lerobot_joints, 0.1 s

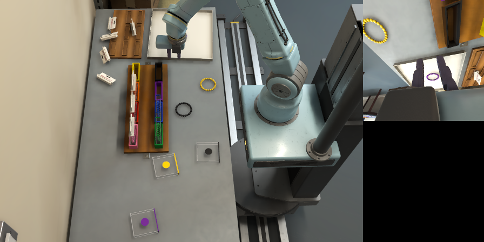R joints 29 26 0 122 -11 37 -121, 425 -199 105, 0 -1 -100, 100 -9 0, 25. Torso joints 493. Base. Camera 442 833 1281, -2 -53 -85, -100 3 0
{"j1.pos": 28.6, "j2.pos": 26.0, "j3.pos": 0.4, "j4.pos": 122.2, "j5.pos": -11.2, "j6.pos": 36.7, "j7.pos": -120.8, "grip.pos": 35, "t1.pos": 493.4, "forward.pos": 0.0, "left.pos": 0.0, "turn_left.pos": 0.0}

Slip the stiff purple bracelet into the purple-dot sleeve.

{"j1.pos": 35.9, "j2.pos": 28.7, "j3.pos": 0.7, "j4.pos": 119.8, "j5.pos": -11.0, "j6.pos": 36.0, "j7.pos": -126.5, "grip.pos": 35, "t1.pos": 493.4, "forward.pos": 0.0, "left.pos": -0.1, "turn_left.pos": 0.0}
